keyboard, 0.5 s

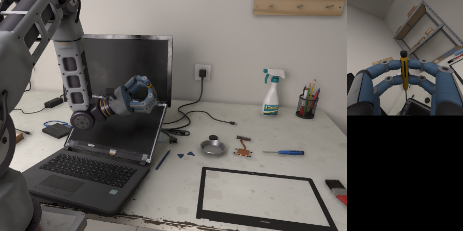R -59 253 777, 93 -36 7, 29 60 -74, 9, tips 18 -13 128, 18 12 129, -18 12 129, -18 -12 129. Base. Camera 499, 0 41 91, 100 -1 0

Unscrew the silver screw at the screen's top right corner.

> a5 r16 s14 x9
